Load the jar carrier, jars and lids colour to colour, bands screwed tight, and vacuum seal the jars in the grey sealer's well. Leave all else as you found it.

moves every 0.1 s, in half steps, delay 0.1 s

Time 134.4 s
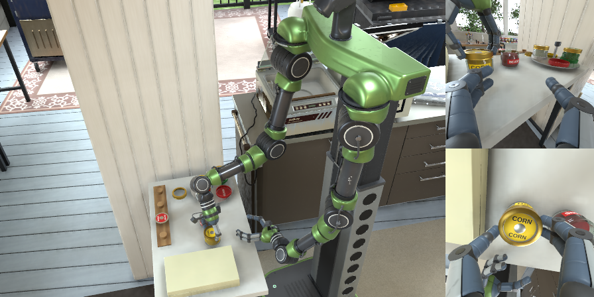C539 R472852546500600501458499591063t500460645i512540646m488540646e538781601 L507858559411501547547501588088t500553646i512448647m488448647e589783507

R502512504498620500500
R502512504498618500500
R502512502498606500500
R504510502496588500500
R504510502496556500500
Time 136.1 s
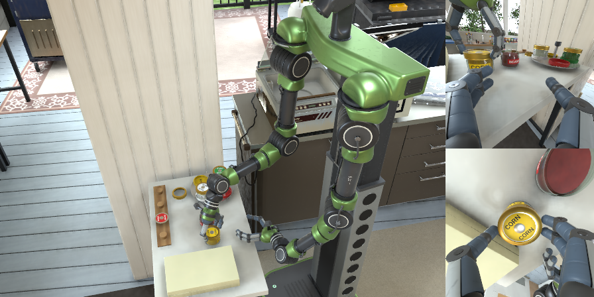C539 R472852546500600500551500586071t500455645i512544646m488544646e553783608 L507858559411501547547501588088t500553646i512448647m488448647e590783507

R500500500500396500500t500497501
R500500500500386500500
R500500498500382500500
R502500500500380500500
R504500500500380500500
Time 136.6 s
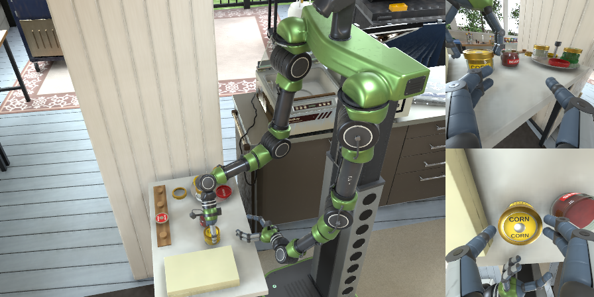C539 R472852546500600501472499596078t500451646i512547646m488547646e544782604 L507858559411501547547501589088t500553646i512448647m488448647e590783507

R504502500500382498500
R504502500500384498500
R502500500500396498500
R502500502502414498500
R502500500502446500500
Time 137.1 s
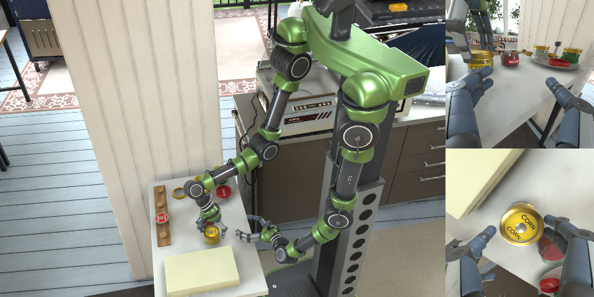C539 R472852546500600500408500540078t500451646i512547646m488547646e531779596 L507858559411501547547501589088t500553646i512448647m488448647e590783507

R502500500500474500500
hold
R502502502
hold
hold
hold
